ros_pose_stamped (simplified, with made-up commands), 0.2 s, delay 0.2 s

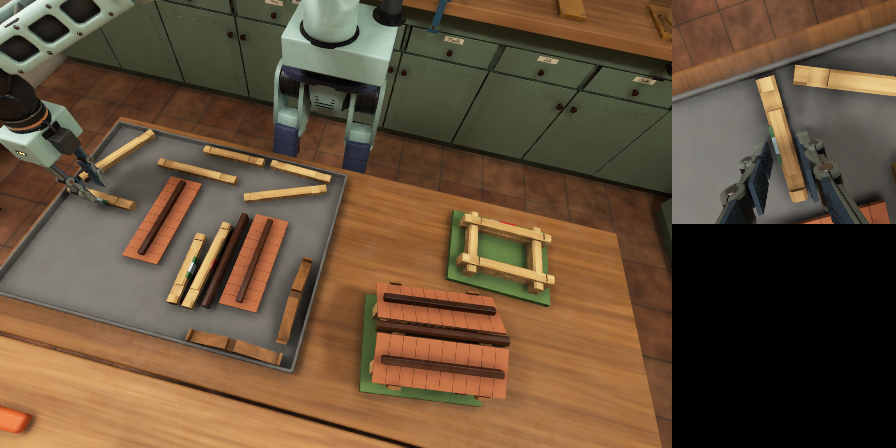R 551 -382 60, 0 0 -100, -100 4 0, 29. Base. Camera 847 174 671, -49 -5 -87, -23 97 8
pose: {position: {x: 0.5506, y: -0.3818, z: 0.0598}, orientation: {x: -0.692, y: 0.722, z: -0.003, w: 0.001}}
gripper: {position: 0.0289}
base: {forward: 0.0000, left: 0.0000, turn_left: 0.000}

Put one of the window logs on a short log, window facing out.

pose: {position: {x: 0.5516, y: -0.3810, z: 0.0320}, orientation: {x: -0.692, y: 0.722, z: -0.002, w: 0.001}}
base: {forward: 0.0000, left: 0.0001, turn_left: 0.000}
